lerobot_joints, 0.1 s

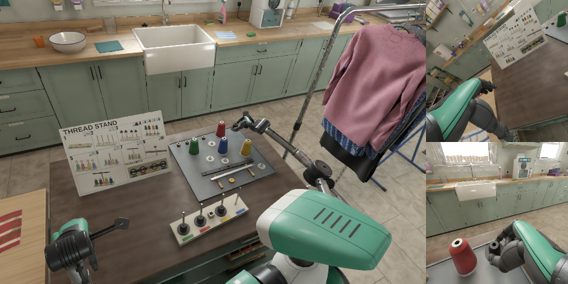R joints 96 45 -66 63 47 -52 83, 809 -349 77, 53 35 -77, 66 -75 11, 13, tips 15 26 124, 15 64 125, 6 44 66, -10 40 59, -21 40 53. L joints 111 79 -33 87 82 -115 3, 416 503 294, 0 0 -100, -100 0 0, 96, tips 15 12 123, 21 -106 124, 4 -106 125, -13 -107 122, -28 -104 102. Torso joints 144. Base. Camera 16 449 975, 57 -46 -68, -57 -82 8
{"right_j1.pos": 96.0, "right_j2.pos": 44.5, "right_j3.pos": -66.4, "right_j4.pos": 62.8, "right_j5.pos": 47.3, "right_j6.pos": -52.0, "right_j7.pos": 82.9, "right_grip.pos": 13, "right_thumb_x.pos": 15.0, "right_thumb_y.pos": 25.9, "right_thumb_z.pos": 123.9, "right_index_x.pos": 15.4, "right_index_y.pos": 64.0, "right_index_z.pos": 124.6, "right_middle_x.pos": 6.4, "right_middle_y.pos": 43.7, "right_middle_z.pos": 66.4, "right_ring_x.pos": -9.8, "right_ring_y.pos": 40.0, "right_ring_z.pos": 58.9, "right_little_x.pos": -21.2, "right_little_y.pos": 39.8, "right_little_z.pos": 53.4, "left_j1.pos": 110.7, "left_j2.pos": 78.9, "left_j3.pos": -33.3, "left_j4.pos": 86.8, "left_j5.pos": 81.9, "left_j6.pos": -115.2, "left_j7.pos": 3.0, "left_grip.pos": 100, "left_thumb_x.pos": 15.0, "left_thumb_y.pos": 12.0, "left_thumb_z.pos": 123.1, "left_index_x.pos": 21.1, "left_index_y.pos": -105.7, "left_index_z.pos": 124.2, "left_middle_x.pos": 4.0, "left_middle_y.pos": -106.2, "left_middle_z.pos": 125.3, "left_ring_x.pos": -12.5, "left_ring_y.pos": -106.9, "left_ring_z.pos": 121.5, "left_little_x.pos": -28.1, "left_little_y.pos": -104.4, "left_little_z.pos": 102.2, "t1.pos": 143.6, "forward.pos": 0.0, "left.pos": 0.0, "turn_left.pos": 0.0}

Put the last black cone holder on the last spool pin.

{"right_j1.pos": 95.4, "right_j2.pos": 51.8, "right_j3.pos": -66.4, "right_j4.pos": 74.6, "right_j5.pos": 55.7, "right_j6.pos": -51.4, "right_j7.pos": 76.9, "right_grip.pos": 0, "right_thumb_x.pos": 15.4, "right_thumb_y.pos": 35.0, "right_thumb_z.pos": 121.8, "right_index_x.pos": 16.6, "right_index_y.pos": 55.0, "right_index_z.pos": 122.3, "right_middle_x.pos": 6.4, "right_middle_y.pos": 43.6, "right_middle_z.pos": 64.4, "right_ring_x.pos": -9.8, "right_ring_y.pos": 41.0, "right_ring_z.pos": 56.7, "right_little_x.pos": -21.1, "right_little_y.pos": 40.6, "right_little_z.pos": 52.2, "left_j1.pos": 110.4, "left_j2.pos": 79.0, "left_j3.pos": -33.3, "left_j4.pos": 86.9, "left_j5.pos": 82.0, "left_j6.pos": -115.0, "left_j7.pos": 3.0, "left_grip.pos": 100, "left_thumb_x.pos": 15.0, "left_thumb_y.pos": 12.0, "left_thumb_z.pos": 123.1, "left_index_x.pos": 21.1, "left_index_y.pos": -105.7, "left_index_z.pos": 124.2, "left_middle_x.pos": 4.0, "left_middle_y.pos": -106.2, "left_middle_z.pos": 125.3, "left_ring_x.pos": -12.5, "left_ring_y.pos": -106.9, "left_ring_z.pos": 121.5, "left_little_x.pos": -28.1, "left_little_y.pos": -104.4, "left_little_z.pos": 102.2, "t1.pos": 144.2, "forward.pos": -0.1, "left.pos": 0.0, "turn_left.pos": 0.0}
